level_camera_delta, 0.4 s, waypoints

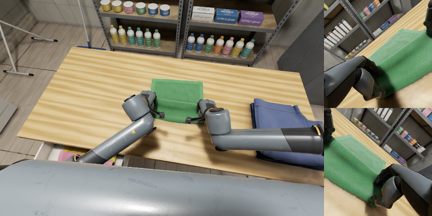R 176 642 306, 0 100 2, 14 -2 99, 37, tips 16 20 124, 26 73 125, 6 74 125, -15 74 121. L -52 640 345, 1 100 1, -17 1 -99, 38, tips 16 -20 124, 26 -74 125, 6 -74 125, -15 -74 121. Base. Head 5 62. Camera 1481, 0 88 47, 100 0 0

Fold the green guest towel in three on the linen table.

R501515499500498500501t500500500i500499500m500499500r500500500 L500516502500502500499t500500500i500500500m500500500r500500500 B500500500 E499500
